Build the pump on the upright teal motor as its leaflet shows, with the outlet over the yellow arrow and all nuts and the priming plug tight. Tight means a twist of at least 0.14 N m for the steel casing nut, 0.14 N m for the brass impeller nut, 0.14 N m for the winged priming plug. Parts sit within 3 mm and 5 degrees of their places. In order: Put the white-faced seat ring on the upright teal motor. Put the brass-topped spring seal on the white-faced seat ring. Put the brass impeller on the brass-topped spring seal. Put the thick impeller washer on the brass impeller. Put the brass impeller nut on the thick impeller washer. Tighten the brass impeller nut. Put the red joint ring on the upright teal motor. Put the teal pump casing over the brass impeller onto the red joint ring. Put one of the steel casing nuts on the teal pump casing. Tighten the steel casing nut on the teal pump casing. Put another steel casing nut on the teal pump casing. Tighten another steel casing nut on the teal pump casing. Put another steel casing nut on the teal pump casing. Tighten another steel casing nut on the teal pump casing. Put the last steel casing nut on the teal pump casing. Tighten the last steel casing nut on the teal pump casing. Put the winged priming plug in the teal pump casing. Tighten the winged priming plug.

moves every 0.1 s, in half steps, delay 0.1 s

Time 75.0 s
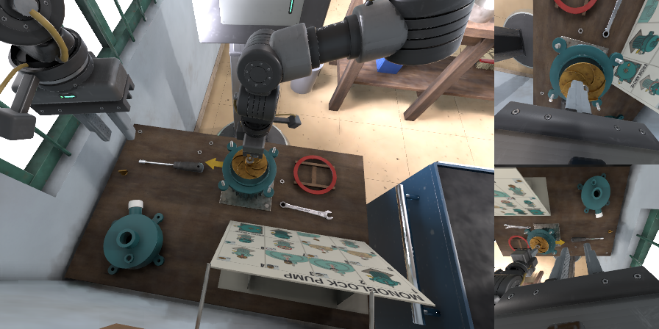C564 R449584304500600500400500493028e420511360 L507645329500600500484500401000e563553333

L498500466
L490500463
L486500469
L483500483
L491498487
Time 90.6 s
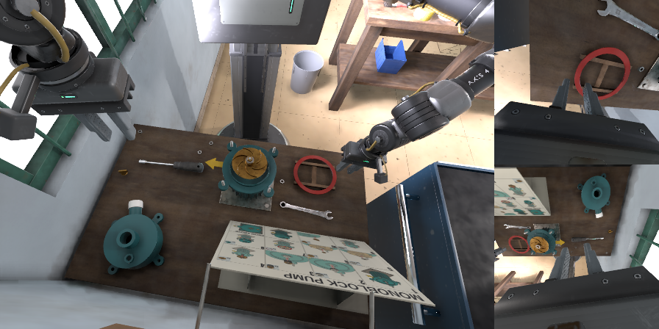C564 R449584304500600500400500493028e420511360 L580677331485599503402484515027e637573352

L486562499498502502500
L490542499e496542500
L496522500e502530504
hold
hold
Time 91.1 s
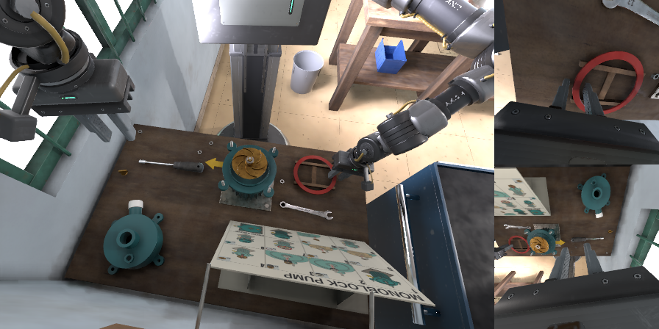C564 R449584304500600500400500493028e420511360 L578688331484599502403484516027e634583350

hold
hold
L500500502500500500473
hold
hold
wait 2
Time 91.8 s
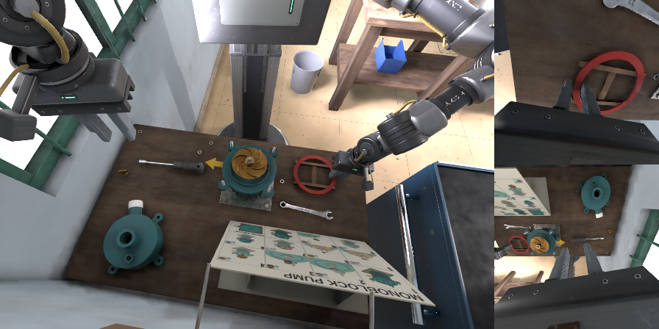C564 R449584304500600500400500493028e420511360 L578689331484599502403484516014e634584350

hold
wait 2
L500476500
L496452500
L486428497
L474418497
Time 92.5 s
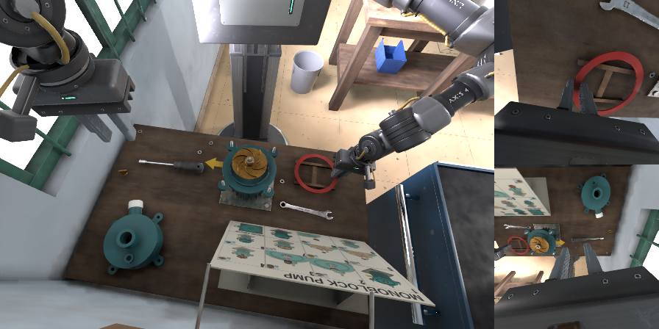C564 R449584303500600500400500493028e420511360 L578685331484599502403484516013e635581351

L462404494
L454396494
L450392491e469422482
L448390491e465420484
L442392491
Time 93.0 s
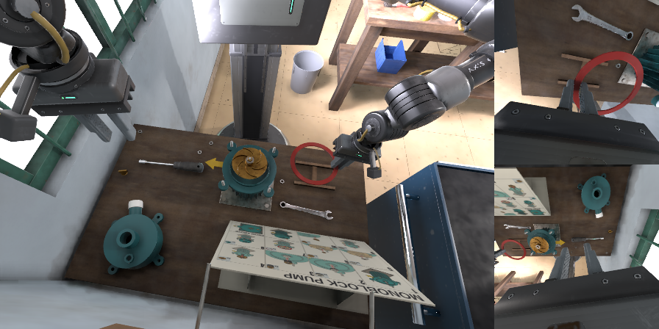C564 R449584303500600500400500493028e420511360 L569662330484599502403484516013e632567348

L434402493
L418416490502500500500
L405436487
L393454484
L387470484e396476463
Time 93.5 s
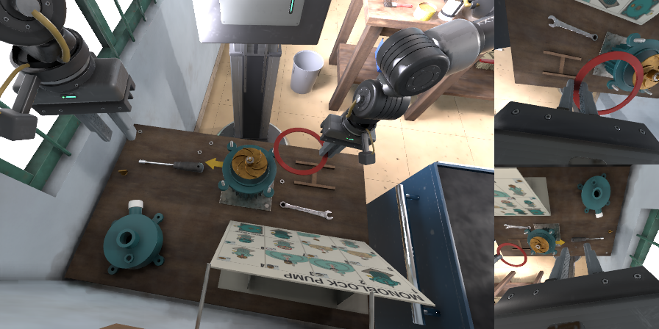C564 R449584304500600500400500493028e420511360 L552640327484599502403484516013e618552343

L385494484500500500500e392492462
L389516484e392510464
L407534487e407524471
L430538490
L462542496
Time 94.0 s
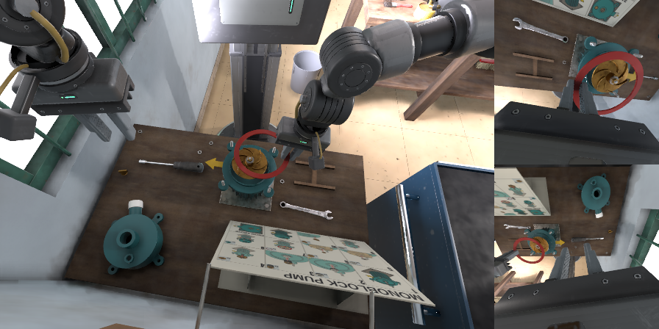C564 R449584304500600500400500493028e420511360 L526640323485599503402485516013e593551334

L484538499
L498526500
hold
hold
hold
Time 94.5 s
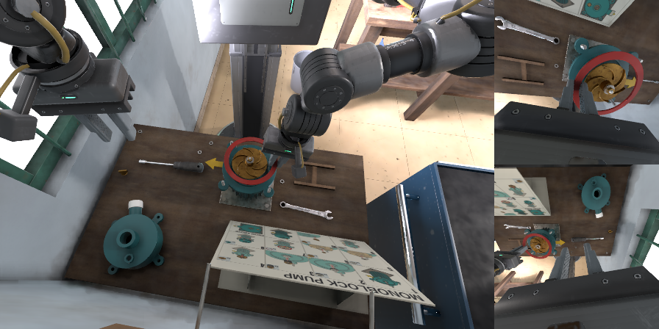C564 R449584303500600500400500493028e420511360 L521647323484599503403484516013e588556332

hold
hold
hold
L500502500
L500506500
L500510500
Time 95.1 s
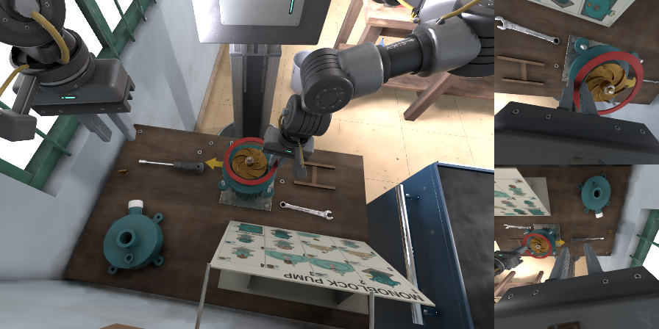C564 R449584303500600500400500493028e420511360 L521647323484599503403484516013e588557332

L500512502
L500512502
L502512500
L502512500
L502512500
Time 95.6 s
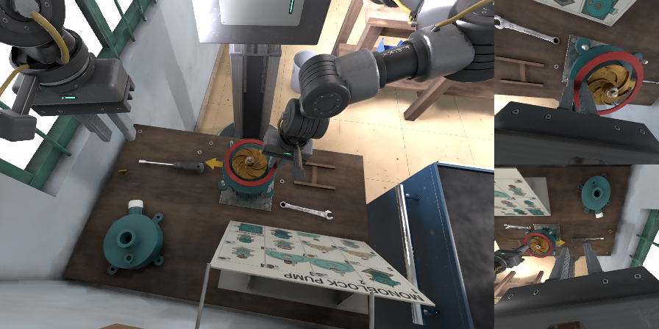C564 R449584303500600500400500493028e420511360 L521650323484599503403484516013e588559332

L500512500
L500512500
L500512502
L500510502
L498508500
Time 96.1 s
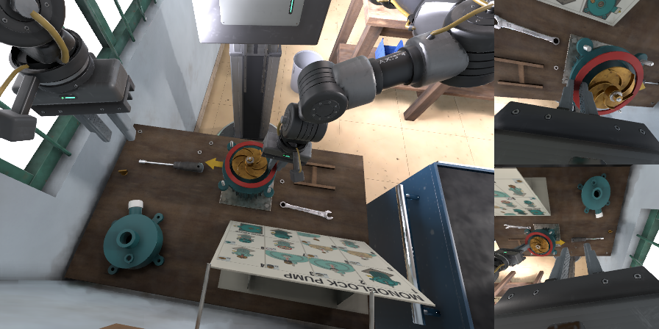C564 R449584303500600500400500493028e420511360 L521653323484599503403484516013e588561331

L496508500
L496510500
L498510502
L498510500
L500510500
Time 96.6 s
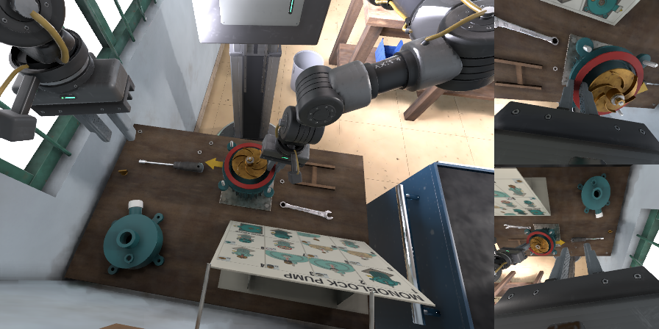C564 R449584303500600500400500493028e420511360 L520655323484599503403484516013e587563331

L500510500
L500510502
L500510500
L500510500
L500508500
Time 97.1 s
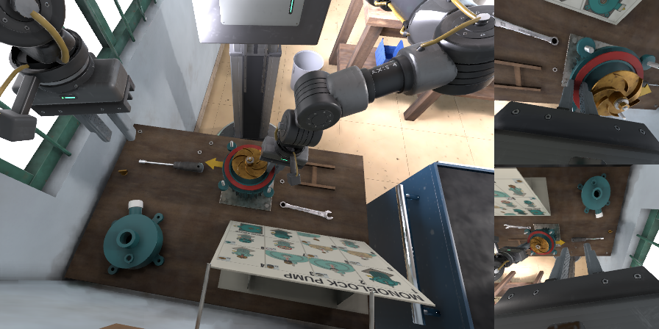C564 R449584303500600500400500493028e420511360 L520658323484599503403484516013e587565331

hold
L500500500
hold
hold
hold
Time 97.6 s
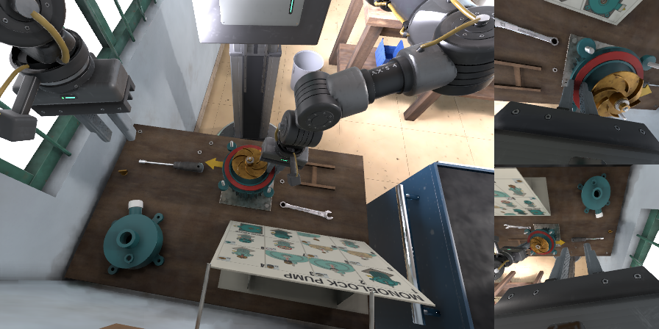C564 R449585303500600500400500493028e420511360 L520658323484599503403484516013e587565331

hold
hold
L500500502500500500514
L500500502500500500506
hold
hold
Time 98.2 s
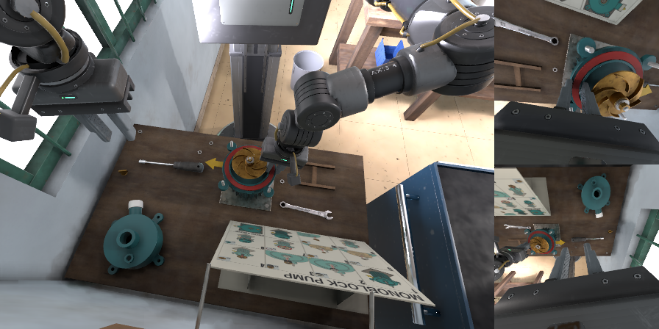C564 R449584303500600500400500493028e420511360 L521658323485599503402484516020e587565331

hold
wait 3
L504480498
L510460499
L512442497
L510440501
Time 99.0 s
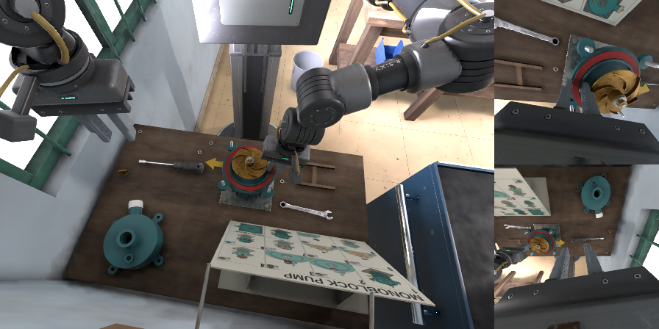C564 R449585303500600500400500493028e420511360 L521655323484599503403484516019e588562331

L506444500
L502456500
L502474498
hold
L500498500
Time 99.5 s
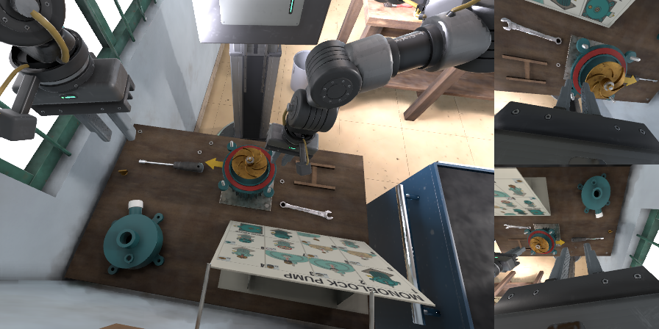C564 R449584304500600500400500493028e420511360 L523643323484599502403484516019e590555333

hold
hold
R490520495500510500494 L524492507500498498500
R481542489500520500500 L549482517500498496500
R469570480500532500500 L581470526498498494500
R465582474500538500500 L596466533498498492500e577462530
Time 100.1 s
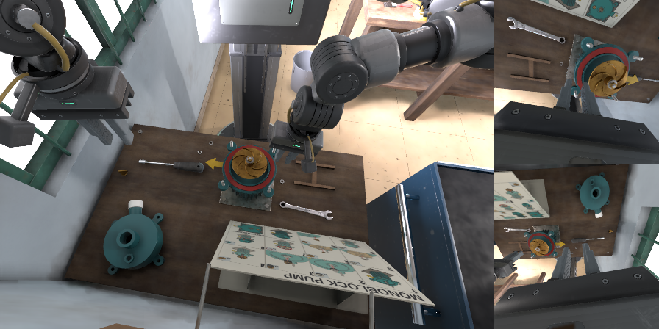C564 R447588303500600500400500499022e418514359 L527641324485599502402485515019e594553334

R459594474500544500500 L610462536499498490500e584456538
R457598472500546500500 L612460538501498490500
R453602472498548500500 L616458538501498490500
R453600472498548502500 L614460538501498490500e585464556
R453602472498548502500 L612462536499498488500e575448564
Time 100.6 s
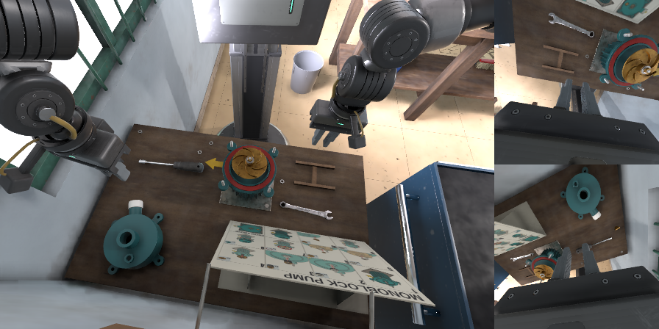C564 R438610296500600500406500534022e410528351 L551632332492600501401492513019e614545343

R455600472500546500500 L602464533499498490500e565450565
R455600472500546500500 L579472528500498492500
R454600470500548500500 L557480521502498494500
R456602470498548500500 L530490510
R456600470498546500500
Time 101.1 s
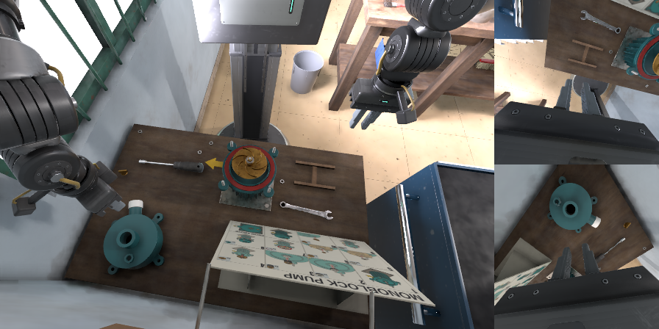C564 R427634289500600501426499567022e406546344 L573625339499600500401499512019e629536356

R457594472498544500500
R461584476500540502500
R471564482500530502500
R481546487498522502500 L502500502
R490524491498512500500
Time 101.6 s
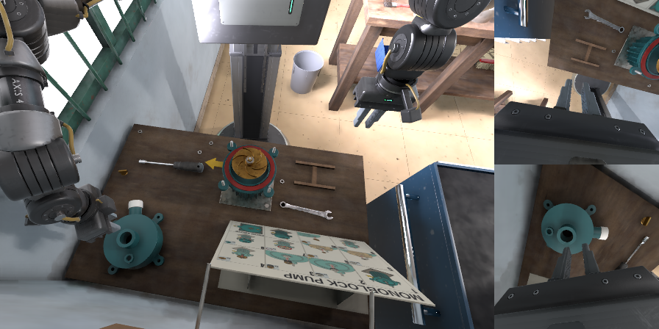C564 R417656283500600501453499588022e407563340 L574624340500600500401500512019e630536357

hold
hold
hold
hold
R504518500500516500500
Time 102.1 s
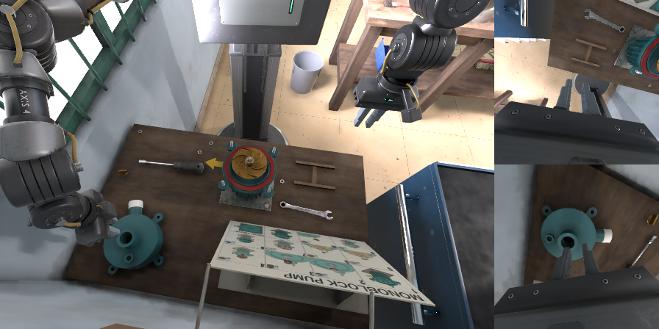C564 R416659282500600500458500591022e407566339 L574624340500600500401500512019e630536357

R508536498500530500500
R510550501500536500500
R510546499500532500500
R506540500500522500500
R502534500
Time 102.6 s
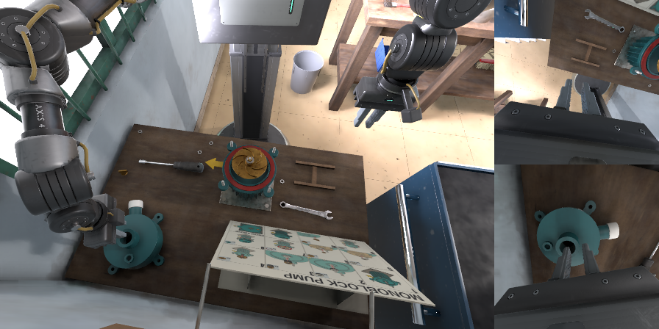C564 R418667282500600500479500598022e409572338 L574624340500600500401500512019e630536357

R500532500
R500530500
R500530500
R500528500
R500518500
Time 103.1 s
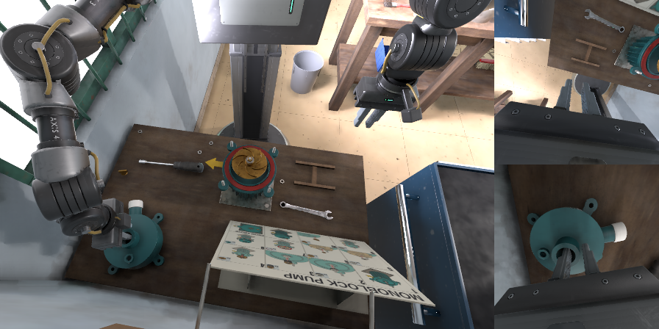C564 R418675282500600500482500598022e411578337 L574624340500600500401500512019e630536357

hold
hold
hold
R500498500500502500478
hold
hold
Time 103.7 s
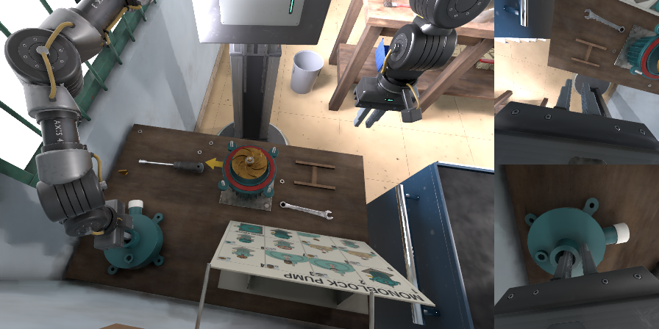C564 R418676282500600500482500598012e411580337 L574624340500600500401500512019e630536357

hold
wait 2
R500480500500498500500
R504458502
R518434509500492500500
R537420516498486500500
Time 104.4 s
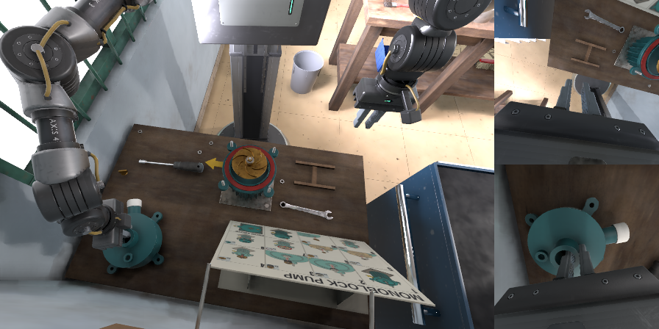C564 R418674282500600501481499598012e410579337 L574625339500600501401500512019e630536357

R560406531498476500500
R574404540498468500500
R584406544498464498500
R584412546498464498500
R586412547498464498500
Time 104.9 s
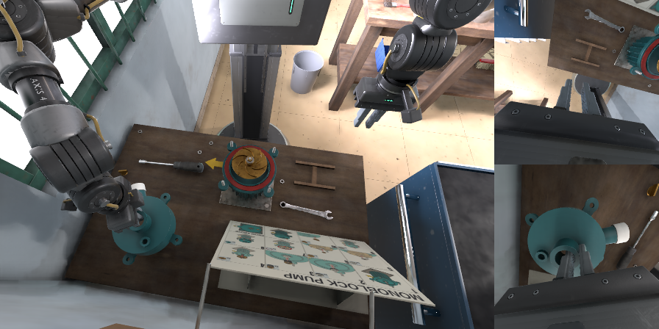C564 R433655290499600501459499591012e407564340 L574625339500600501401500511019e630536357

R584410546498464500500e516434507
R586410549500464500500e528422507
R588410549498464500500e536420508
R590414549500464498500e538428508
R590418549498462498500e540438508
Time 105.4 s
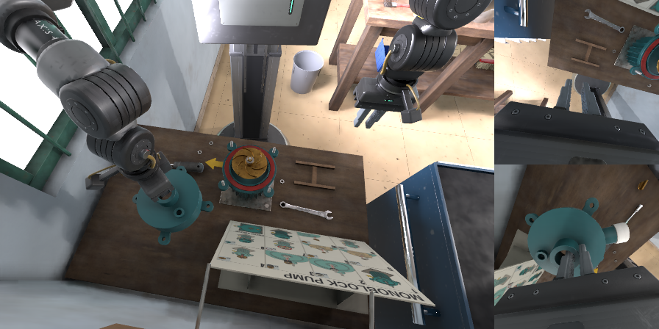C564 R453636301499600500434499575012e411549341 L574625339500600501401500512019e630536357

R593426551500458498500e548442506
R599438555498456498500e560436509
R605450558500456498500e568442506
R607462560498456498500e572454504
R607480560500454498500e574476496
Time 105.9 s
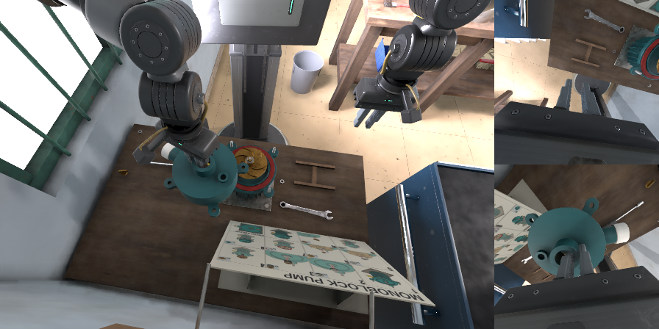C564 R475623313499600501412499548012e424535343 L574624339500600501401500512019e630536357

R603498559500454498500e576490494
R591510553500460498500e573500492
R574518544500468498500e563508491
R549528529500480498500e543518488 L500498502
R525536515500490498500e525528485
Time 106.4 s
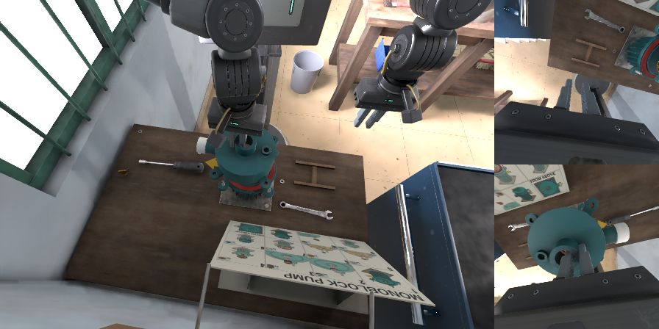C564 R497626325499600500401499517012e441533341 L575625339500600501401500512019e630536357

R506538504e507536484
R500532502e501534486
R498514502e498520492
R500498502e498504498
Re498496502
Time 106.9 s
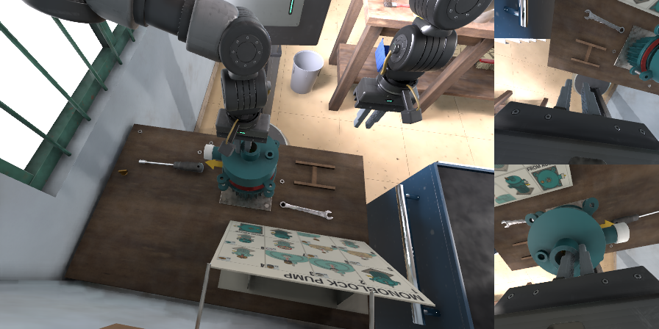C564 R499635326499600501401499515012e444540337 L574625339500600501401500512019e630536357

hold
hold
hold
hold
hold
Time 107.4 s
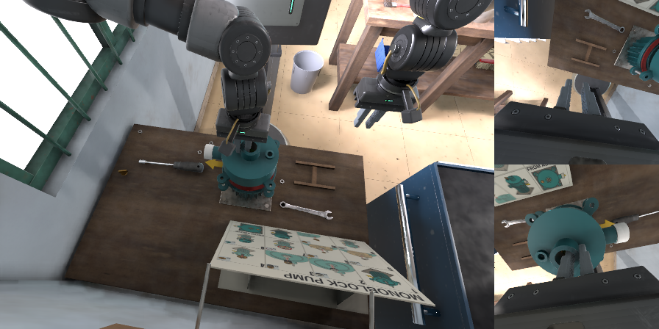C564 R499635326499600501401499515012e444540337 L574625339500600501401500512019e630536357

hold
hold
hold
R500490504
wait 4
R502494502
R502496502498500498500
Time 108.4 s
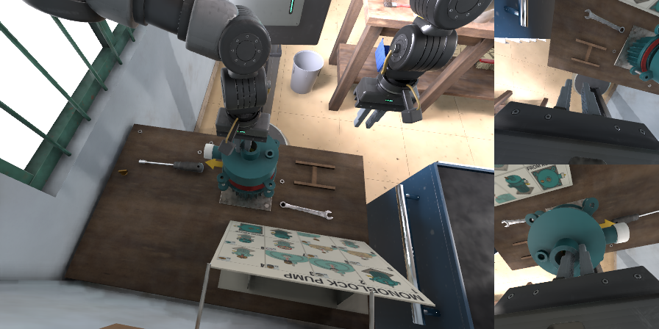C564 R499635326499600500401499515012e444540337 L575625339500600501401500512019e630536357

R502498502
R500498500500500496500
R500500502
R500502502500500498500
R500502502
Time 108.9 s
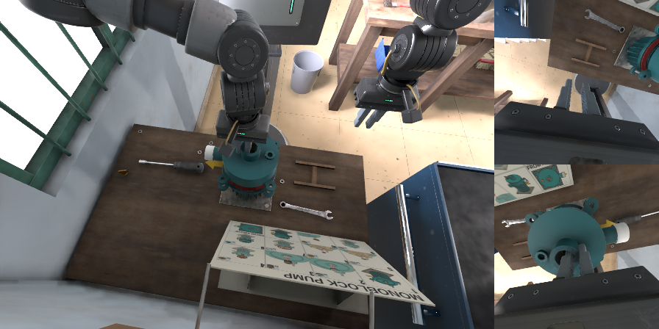C564 R499636326501600501401501515012e443542337 L575625339500600501401500512019e630536357

R502502502
R502502502
R500502502
R500504502
R500502502
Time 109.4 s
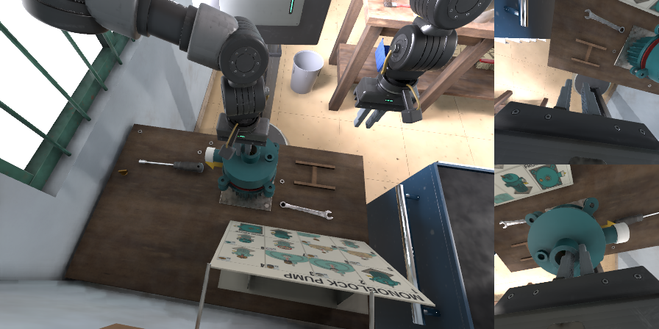C564 R499639326500600500401500515012e444544336 L575625339500600501401500512019e630536357

R502502502
R502502502
R500502502
R500502502
R500502502
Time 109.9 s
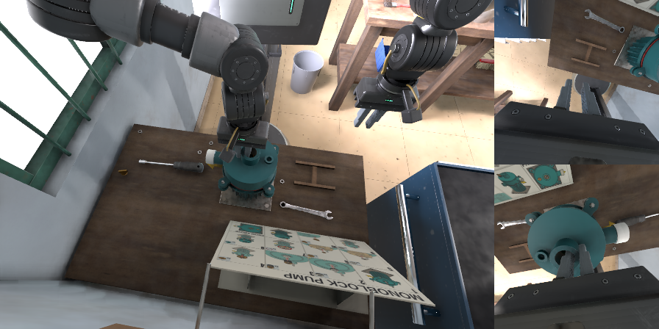C564 R499642326500600500401500515012e444546335 L575625339500600501401500512019e630536357

R502502502
hold
hold
R500492502
hold
